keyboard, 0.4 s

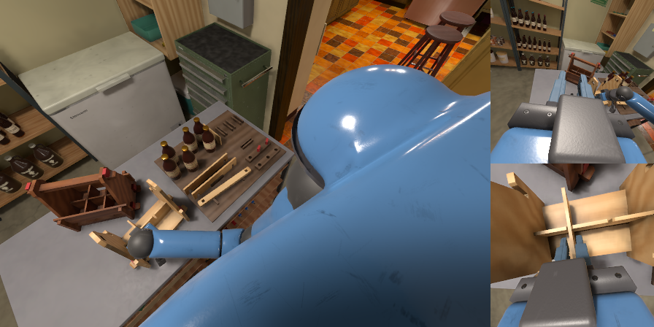R -376 786 179, -41 87 29, 57 0 82, 17. L -452 433 -193, -53 13 84, 84 -5 54, 26. Base. Camera 878, 0 84 54, 100 0 0

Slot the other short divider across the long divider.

R> d16 r26 s6
